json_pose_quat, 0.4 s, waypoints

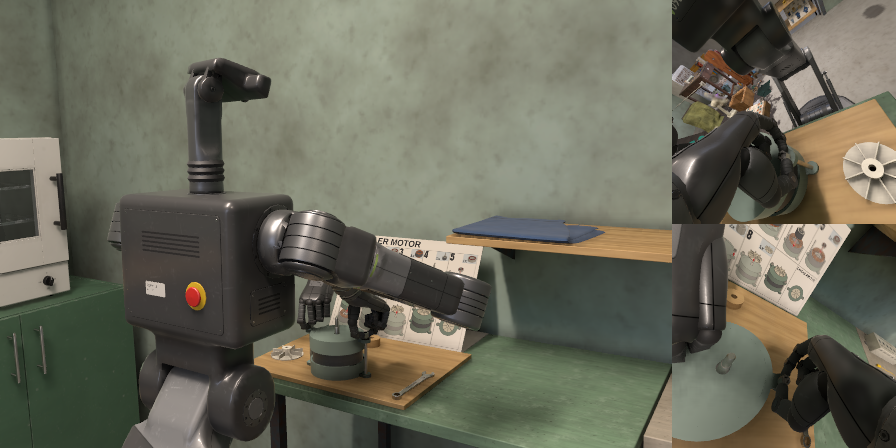R 403 -83 106, 0 1 -100, 96 -29 0, 1, tips 18 34 106, 20 57 108, 7 45 63, -10 43 56, -22 42 51. L 402 74 105, 0 0 -100, 97 26 0, 2, tips 20 -34 106, 22 -56 108, 7 -45 62, -11 -43 56, -22 -42 51. Base. Camera -832 -853 595, 81 56 -15, 56 -83 -2
{"right": {"position": [0.403, -0.083, 0.106], "rotation": [0.001, -0.802, -0.597, -0.003], "gripper": 0.001, "thumb": [0.018, 0.034, 0.106], "index": [0.020, 0.057, 0.108], "middle": [0.007, 0.045, 0.063], "ring": [-0.010, 0.043, 0.056], "little": [-0.022, 0.042, 0.051]}, "left": {"position": [0.402, 0.074, 0.105], "rotation": [0.001, -0.608, -0.794, 0.001], "gripper": 0.002, "thumb": [0.020, -0.034, 0.106], "index": [0.022, -0.056, 0.108], "middle": [0.007, -0.045, 0.062], "ring": [-0.011, -0.043, 0.056], "little": [-0.022, -0.042, 0.051]}, "base": [0.000, 0.000, 0.000]}

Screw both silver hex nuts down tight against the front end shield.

{"right": {"position": [0.404, -0.083, 0.107], "rotation": [0.002, -0.786, -0.618, -0.003], "gripper": 0.004, "thumb": [0.018, 0.032, 0.107], "index": [0.019, 0.058, 0.108]}, "left": {"position": [0.402, 0.075, 0.105], "rotation": [0.000, -0.582, -0.813, -0.002], "gripper": 0.005, "thumb": [0.019, -0.031, 0.106], "index": [0.021, -0.057, 0.108], "middle": [0.007, -0.045, 0.063], "ring": [-0.011, -0.043, 0.055], "little": [-0.021, -0.042, 0.051]}}
